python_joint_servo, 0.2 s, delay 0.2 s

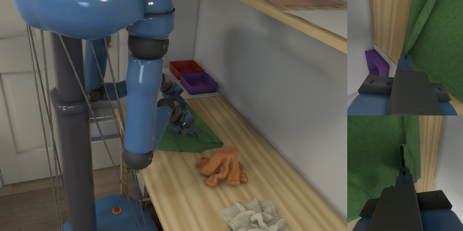R joints -49 -17 116 -34 -70 -37, 397 -29 819, 69 0 -72, 72 -1 69, 4. L joints 5 -17 114 5 -54 -97, 479 237 812, 69 0 -72, -72 2 -69, 4. Torso joints 665. Base. Camera -288 -1078 1665, 41 75 -52, 90 -44 7
right.servo_j([-0.852, -0.302, 2.016, -0.588, -1.214, -0.638])
right.gripper.move(0.004)
left.servo_j([0.089, -0.305, 1.997, 0.079, -0.935, -1.698])
left.gripper.move(0.004)
torso.move(0.665)
base.move(0.000, 0.000, 0.000)

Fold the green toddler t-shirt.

right.servo_j([-0.868, -0.311, 1.992, -0.622, -1.183, -0.597])
right.gripper.move(0.006)
left.servo_j([0.089, -0.321, 1.988, 0.083, -0.879, -1.704])
left.gripper.move(0.000)
